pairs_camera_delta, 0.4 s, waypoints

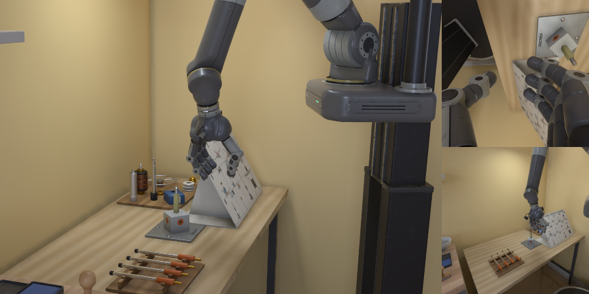R -11 60 1689, 12 87 47, -91 -10 41, 47, tips 0 -43 176, 30 27 178, 0 27 178, -30 27 178. Base. Camera 656, 2 -97 -22

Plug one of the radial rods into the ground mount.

position x=+11 y=+0 z=+45 rotation rx=+10.9 ry=-8.2 rz=-14.8 grip=-24 thumb thumb_x=+0 thumb_y=+18 thumb_z=+0 index index_x=+0 index_y=-7 index_z=+0 middle middle_x=+0 middle_y=-7 middle_z=+0 ring ring_x=+0 ring_y=-7 ring_z=+0 | base forward=+0 left=+0 turn_left=+0.0
